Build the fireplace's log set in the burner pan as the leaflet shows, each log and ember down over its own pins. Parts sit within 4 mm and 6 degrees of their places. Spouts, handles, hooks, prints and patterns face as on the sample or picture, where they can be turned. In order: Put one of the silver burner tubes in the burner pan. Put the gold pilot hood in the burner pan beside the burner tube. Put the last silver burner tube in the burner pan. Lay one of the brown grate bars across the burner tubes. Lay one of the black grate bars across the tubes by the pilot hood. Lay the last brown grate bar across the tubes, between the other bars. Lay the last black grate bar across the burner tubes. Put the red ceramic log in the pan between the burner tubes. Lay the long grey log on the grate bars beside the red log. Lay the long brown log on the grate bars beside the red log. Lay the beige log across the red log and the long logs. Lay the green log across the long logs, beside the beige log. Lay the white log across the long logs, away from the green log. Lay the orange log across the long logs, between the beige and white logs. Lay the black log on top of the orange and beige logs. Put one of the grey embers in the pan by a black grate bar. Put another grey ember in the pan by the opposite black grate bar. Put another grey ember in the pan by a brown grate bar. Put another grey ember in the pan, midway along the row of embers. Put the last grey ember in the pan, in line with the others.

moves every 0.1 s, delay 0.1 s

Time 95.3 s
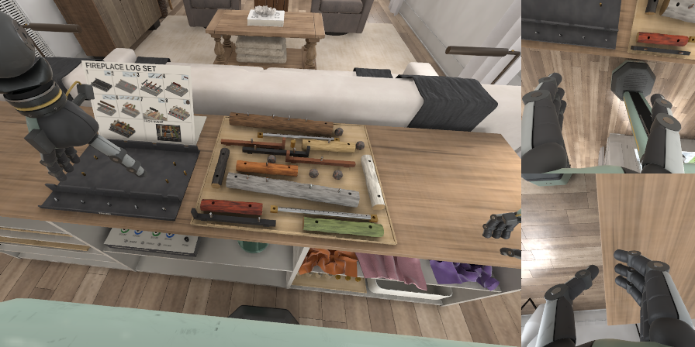C553 R659640300500600505518495598022t500478644i523517646m500517646r477517646e646555226 L422587320500600500600500492126t500576645i523426647m500426647r477426647e370510268

R553498485501531499500t500502500i500501500m500501500r500501500
R550498486501530499500
R548497487501528499500t500496502i500504501m500504501r500504501
R542498489500525499500
R532500492500519499500
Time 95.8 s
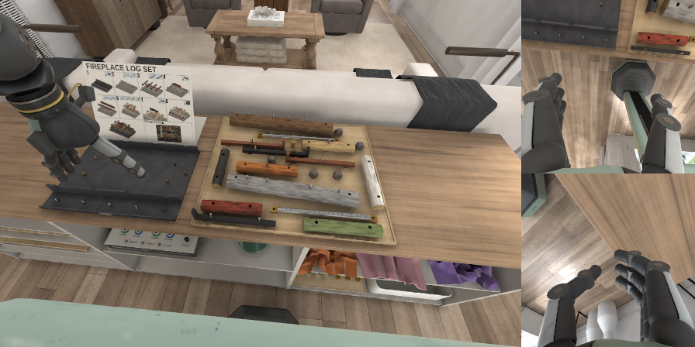C553 R687640292504600505569494572021t500480644i523518646m500518646r477518646e646554228 L422588320500600500600500492126t500576645i523426647m500426647r477426647e369510268

R522501494500513498500
R512501496500507499500
R505501497500503499500
hold
hold
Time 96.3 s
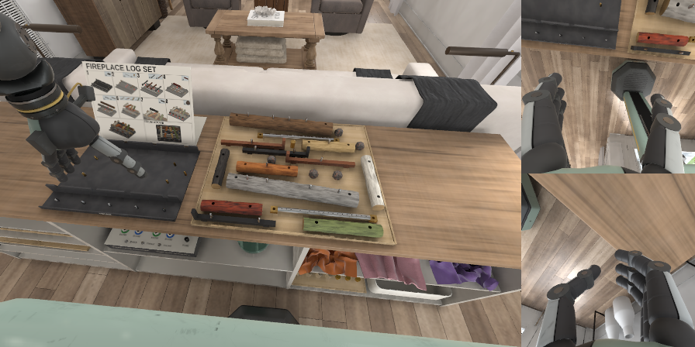C553 R693641290505600504576493565021t500480645i523519646m500519646r477519646e646553231 L422588320500600500600500492126t500576645i523426647m500426647r477426647e369510268

R499498500 L499500499
hold
hold
L498499498
hold
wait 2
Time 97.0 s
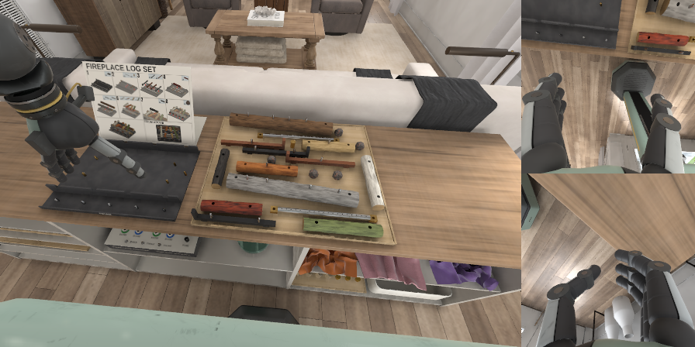C553 R693641291506600504576493565021t500480645i523519646m500519646r477519646e646553231 L422587319500600500600500492126t500576645i523426647m500426647r477426647e369510268

B500500501
B502503507
L498500499 B506508518
B510513530
B513517541
B516522551
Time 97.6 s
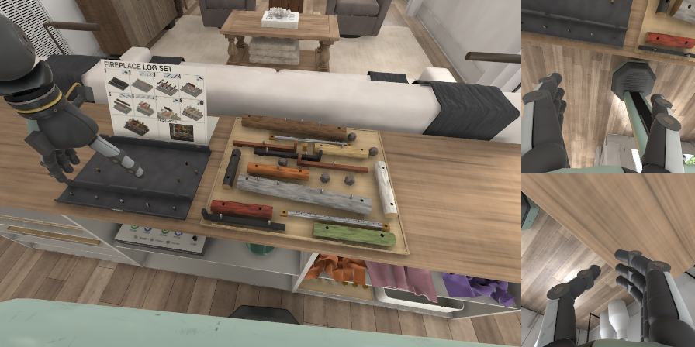C553 R692641291505600504576493565021t500480645i523519646m500519646r477519646e645553231 L421588320500600500600500492126t500576645i523426647m500426647r477426647e368511268

B518526560
B520530568
B521531572
B522533576
B523534578
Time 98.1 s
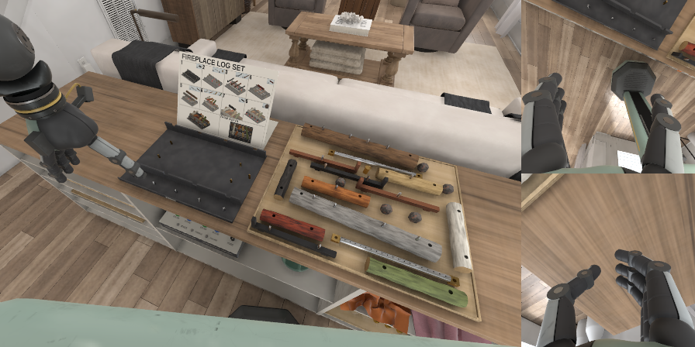C553 R692641291505600504576493565021t500480645i523519646m500519646r477519646e647553225 L421588319500600500600500492126t500576645i523426647m500426647r477426647e372511270

B523534578
B522532574
B521531571
B518527564
L500499498 B516524556
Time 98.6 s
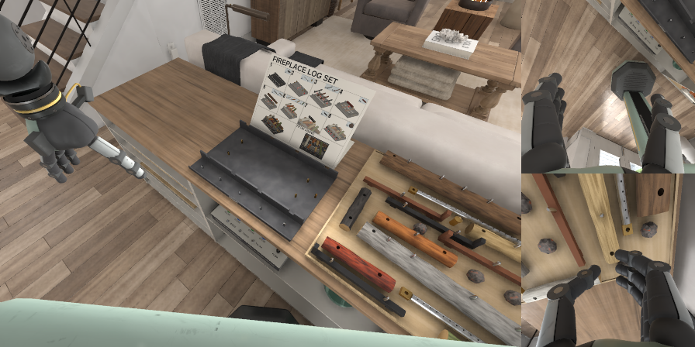C553 R693641290506600504576493565021t500480645i523519646m500519646r477519646e648553226 L421588319500600500600500492126t500576645i523426647m500426647r477426647e372511269

B514519546
B511515536
B507510524
B504505512
hold
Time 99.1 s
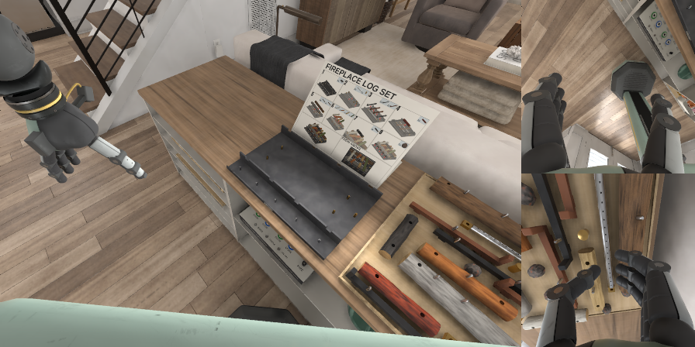C553 R693641290506600504576493565021t500480645i523519646m500519646r477519646e646553230 L422588319500600500600500492126t500576645i523426647m500426647r477426647e370511267

hold
hold
hold
R498498500
hold
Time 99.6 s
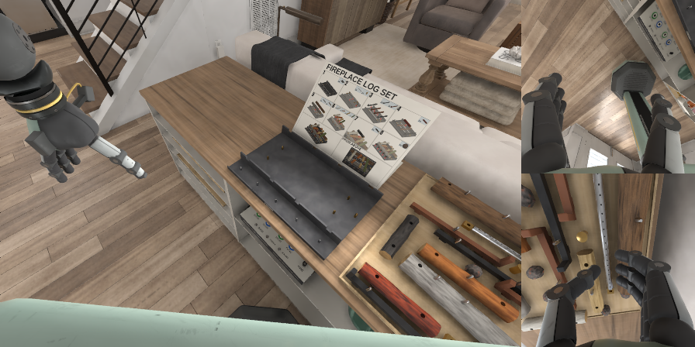C553 R693641291506600504576493565021t500480645i523519646m500519646r477519646e646553231 L421588319500600500600500492126t500576645i523426647m500426647r477426647e369510268

hold
hold
R499498499 L499499499
R499493499e500494501 L499494499e501494501
R499484499e500485502 L499485499e501485501
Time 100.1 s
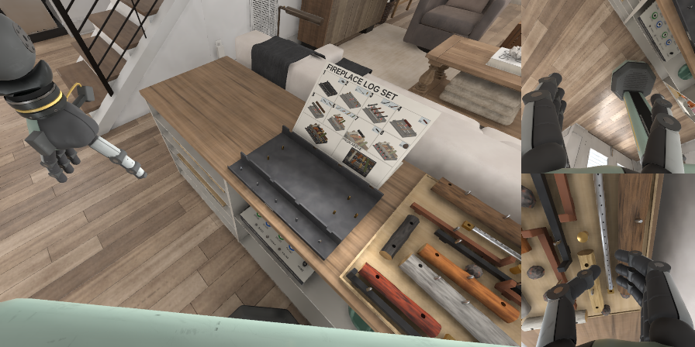C553 R693641291506600504576493565021t500480645i523519646m500519646r477519646e646554231 L421587319500600500600500492126t500576645i523426647m500426647r477426647e369511268

R499477499e500479502 L499478499e501479501
R499475499e500478501 L498477499e501478501
R499478499e500479501 L498479499e501479501
R499482500e500479502 L499483499e500480501
R499491499 L499492499
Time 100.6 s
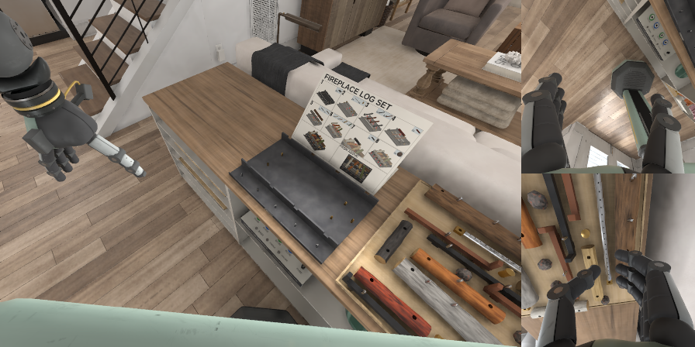C553 R693641291506600504576493565021t500480645i523519646m500519646r477519646e646553231 L421587320500600500600500492126t500576645i523426647m500426647r477426647e369510268

hold
hold
hold
hold
R498503500
R497510501
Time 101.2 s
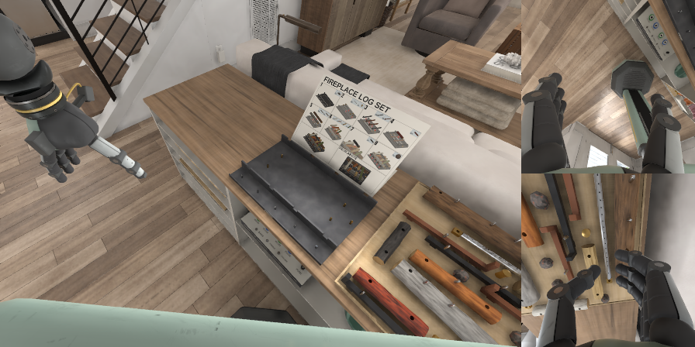C553 R693642291506600504576493565021t500480645i523519646m500519646r477519646e646553231 L421587319500600500600500492126t500576645i523426647m500426647r477426647e369510268

R496521502500499500500
R495530505
R495534505500499500500
R494533505
R495524504501499500500
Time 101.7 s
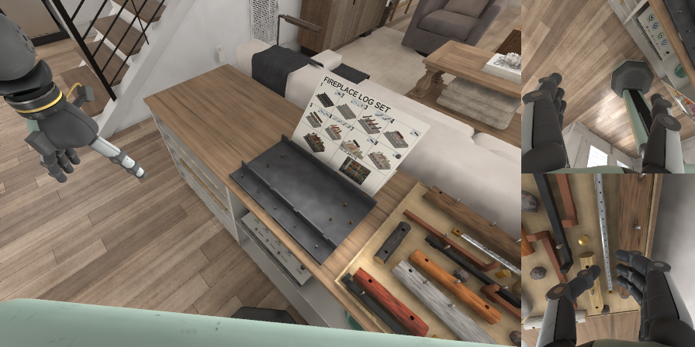C553 R691656293505600504575494566021t500480645i523519646m500519646r477519646e645554237 L421588319500600500600500492126t500576645i523426647m500426647r477426647e369510268

R496513503
R497504501
R498500499500500500500
hold
hold
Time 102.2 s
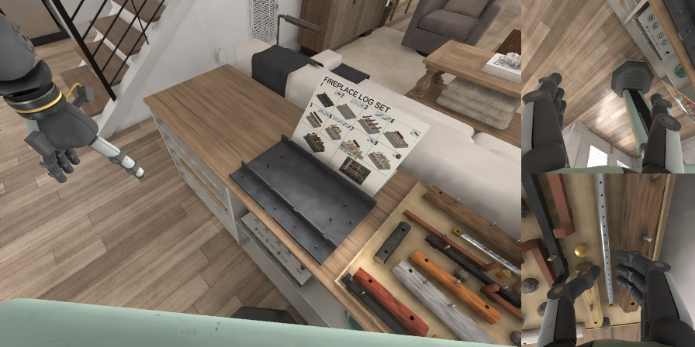C553 R689662294505600504574494567021t500480645i523519646m500519646r477519646e645554239 L421587319500600500600500492126t500576645i523426647m500426647r477426647e369510268

hold
hold
R499497499
hold
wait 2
R498501497
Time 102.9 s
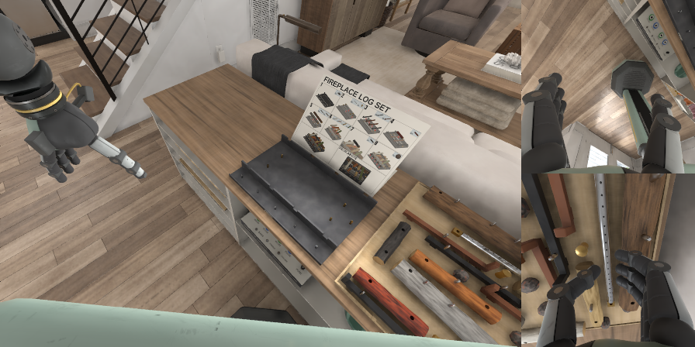C553 R689662294505600504574493567021t500480645i523519646m500519646r477519646e645554239 L421587319500600500600500492126t500576645i523426647m500426647r477426647e369510268

R496505495
R495513493
R495519494
R497521496e498508507
R498518498e499509507
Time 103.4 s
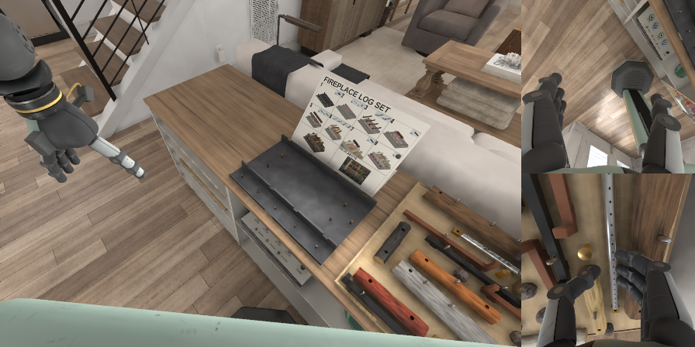C553 R688670292505600504574494567021t500480645i523519646m500519646r477519646e645556240 L421587319500600500600500492126t500576645i523426647m500426647r477426647e369510268

R499513498
R499505500
R499501500
R499499499
hold
hold
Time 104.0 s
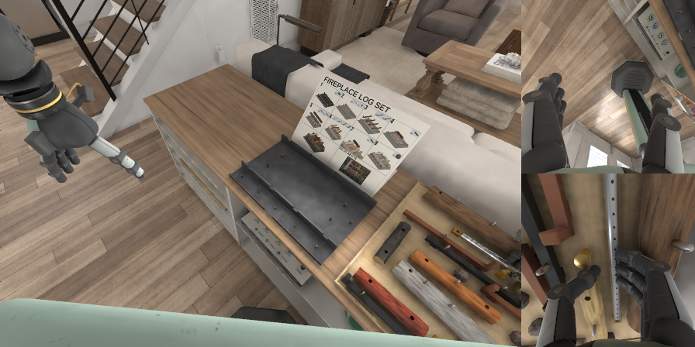C553 R688674292505600504574494567022t500480645i523519646m500519646r477519646e645558241 L421587319500600500600500492126t500576645i523426647m500426647r477426647e369510268

R501499500t500497500i500502500m500502500r500502500
R502499501t500494500i500506500m500506500r500506500
R502499502t500491500i500509500m500509500r500510500
R502499502m500509500r500512500
R502499502i500506500m500509500r500512500
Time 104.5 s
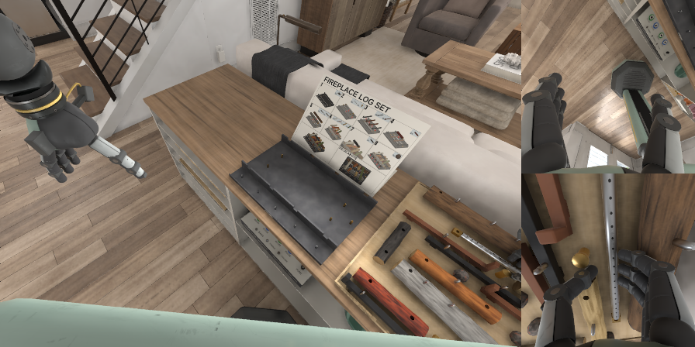C553 R689674292505600504574493567035t500473645i523526646m500525646r477524646e645558242 L421588319500600500600500492126t500576645i523426647m500426647r477426647e369510268

R502499502m500507500r500510501
R502500502i500501500
Rm500504501
Rm500503501
Rm500502501r500504501
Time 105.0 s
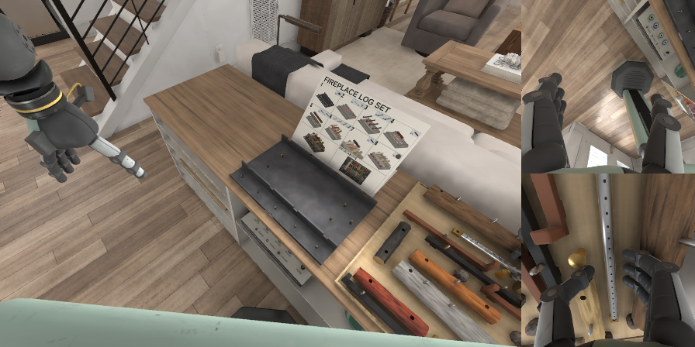C553 R690674293505600504574493566042t500470645i523529646m500530647r477530646e645558243 L421588320500600500600500492126t500576645i523426647m500426647r477426647e369510268

hold
Rm500500501
Rm500499500r500502500
Rm500498500r500501500
Rr500502500
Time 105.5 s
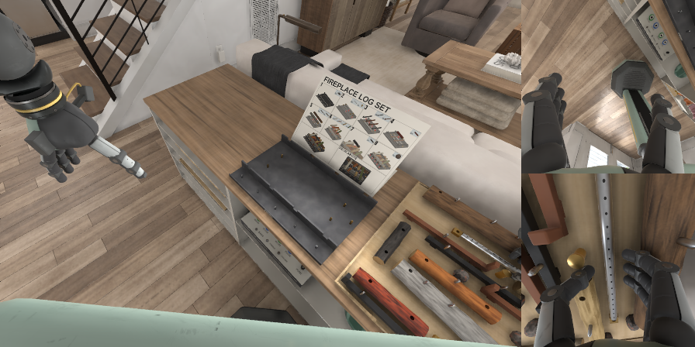C553 R689674293505600504574493567042t500470645i523529646m500530647r477531647e645558243 L421587319500600500600500492126t500576645i523426647m500426647r477426647e369510268

Rt500503500i500497500m500495499r500497500
R500501500t500504500i500493500m500494499r500492500
R500503500t500504500i500495500m500494500r500489500
R500503500t500504500i500495500m500495500r500495500
R500503500t500504500i500495500m500495500r500495500
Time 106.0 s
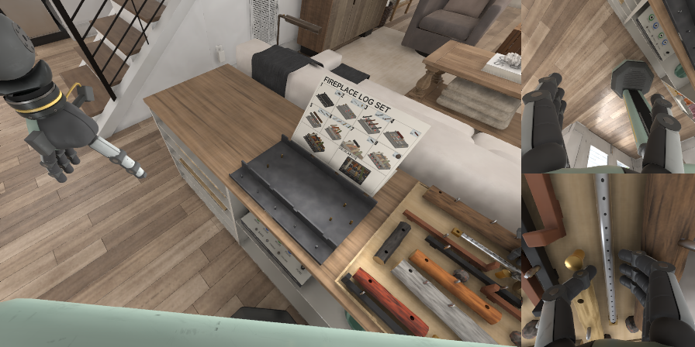C553 R690675294505600504574494567032t500474645i523523646m500523647r477522647e644559245 L421587319500600500600500492126t500576645i523426647m500426647r477426647e369510267

R500504499t500504500m500496500r500497500
R499503499t500500501i500501500m500499500r500499500
R499502500t500506498i500497499m500497499r500496499
Rt500501500i500499500m500499500r500499500
Rt500503500i500499500m500499500r500498500
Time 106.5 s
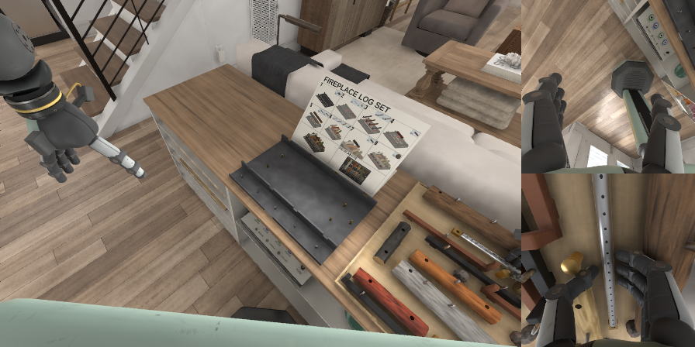C553 R690677294505600504574494567023t500479644i523519646m500519646r477519647e644560246 L421587319500600500600500492126t500576645i523426647m500426647r477426647e369510267

Rt500507498i500497499m500496499r500496499
Rt500513496i500494498m500493498r500493498
Rt500498501i500501501m500501501r500500501
Rt500496502i500499501m500502501r500501501
Rt500502500m500499500r500498499
Rt500514495i500493498m500492498r500492497
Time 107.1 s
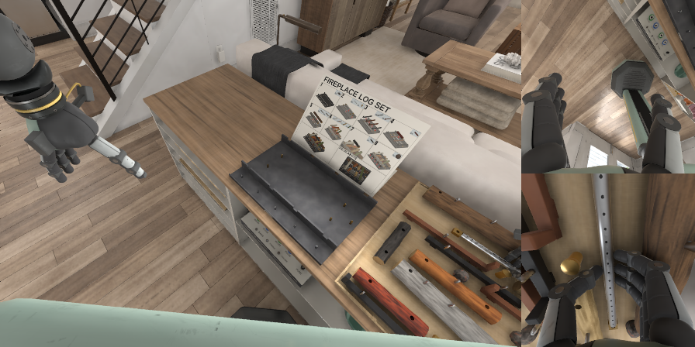C553 R690677294505600504574494567019t500481644i523517646m500518646r477517647e644560246 L421587319500600500600500492126t500576645i523426647m500426647r477426647e369510268

Rt500523490i500489496m500487496r500487496
Rt500521490i500489496m500488496r500488496
Rt500521490i500488496m500488496r500487496
Rr500487495
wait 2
R499495499
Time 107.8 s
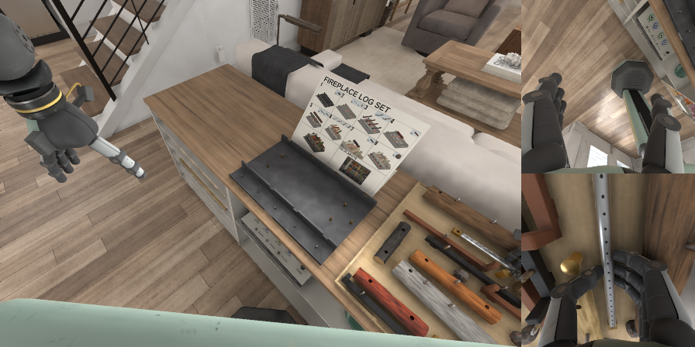C553 R690677294505600504574493567012t500485644i523515646m500515646r477514646e644560246 L421587319500600500600500492126t500576645i523426647m500426647r477426647e369510268

R499491499
R499483500
R497475500
R492468500500497500500
R485466501500493500500
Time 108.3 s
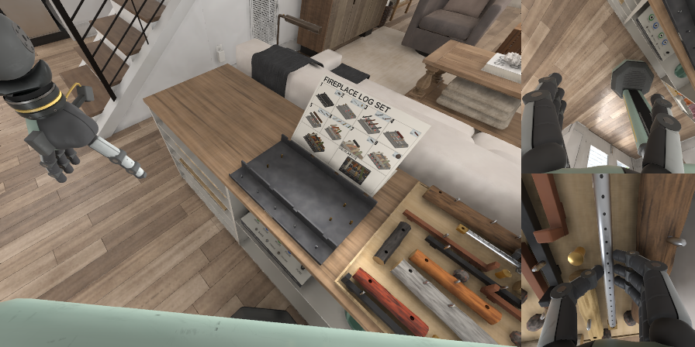C553 R688666294505600504572493569012t500485644i523515646m500515646r477514646e645556240 L421587319500600500600500492126t500576645i523426647m500426647r477426647e369510267

R476468504500487500500
R467473505500483500500
R457480507500478500500
R449487508500474500500
R446491510500472500500
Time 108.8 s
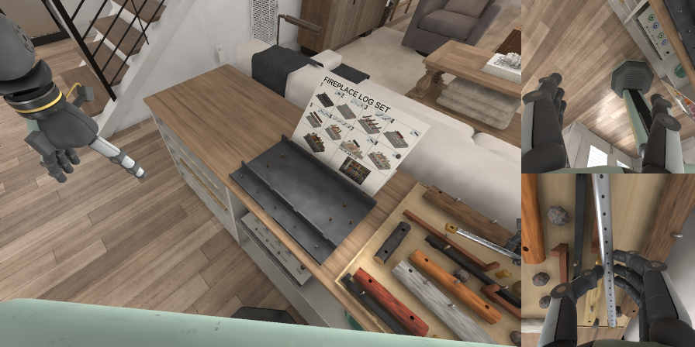C553 R667655298503600506540493591012t500485644i523515646m500515646r477514646e646554229 L421587319500600500600500492126t500576645i523426647m500426647r477426647e369510268

R445495509500472500500
R444497510500472501500
R444498509500472501500
R445499509500472500500
R444499510500471500500
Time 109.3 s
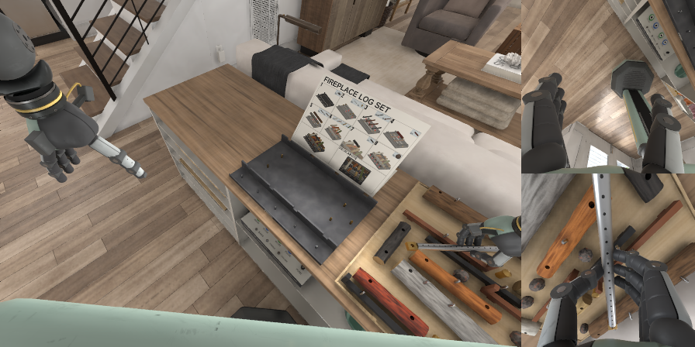C553 R640655303500600507493493600012t500485644i523515646m500515646r477514646e646554230 L421587319500600500600500492126t500576645i523426647m500426647r477426647e369510268

R444499510500471500500
R445499509500472501500e498496527 Le500500501
R444498509500471501500
R445497510501472500500
R444499509500472500500
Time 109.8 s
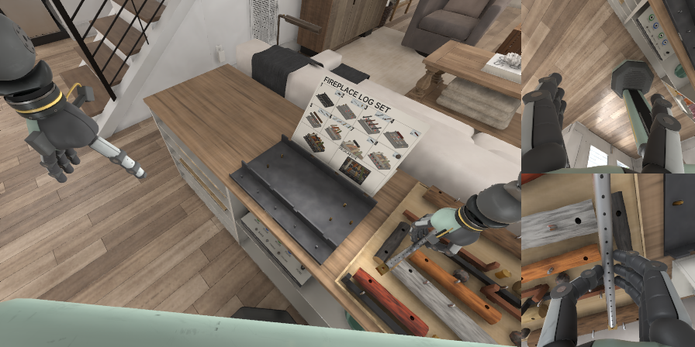C553 R609655308496600506442493581012t500485644i523515646m500515646r477514646e645553245 L421588319500600500600500492126t500576645i523426647m500426647r477426647e369511268

R445499510500472500500
R444499510500471501500
R444499509500471501500e483496549
R444498510500471501500i500488495m500487495
R447498512500472500500
